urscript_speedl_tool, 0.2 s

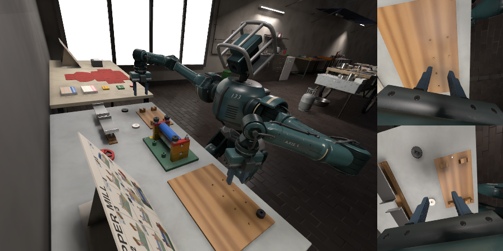R -243 363 1010, 0 100 1, 83 0 55, 55. L 209 434 444, 0 100 0, 98 0 21, 38. Base. Camera 522, 5 48 88, 99 -11 0

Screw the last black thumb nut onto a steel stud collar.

speedl(in_tool([0.000, 0.000, 0.000, 0.00, 0.00, 0.00]), a=5) # right
rq_move(127) # right
speedl(in_tool([-0.171, 0.138, 0.064, -0.02, 0.00, -1.18]), a=5) # left
rq_move(166) # left
set_base([0.000, 0.000, 0.00])
